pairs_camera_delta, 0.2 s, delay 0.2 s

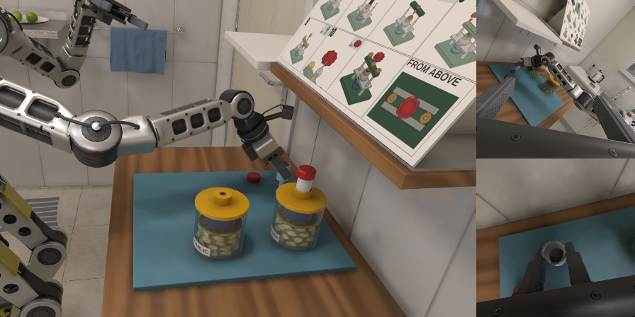R 107 27 929, 53 68 50, 22 46 -86, 27. L -297 -379 1039, 68 48 -56, -57 -13 -81, 110. Base. Camera 516, 10 -89 -45

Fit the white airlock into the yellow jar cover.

R: position x=-31 y=-13 z=-68 rotation rx=-0.5 ry=+4.4 rz=+2.6 grip=-8 | L: position x=+0 y=+0 z=+0 | base forward=+0 left=+0 turn_left=+0.0
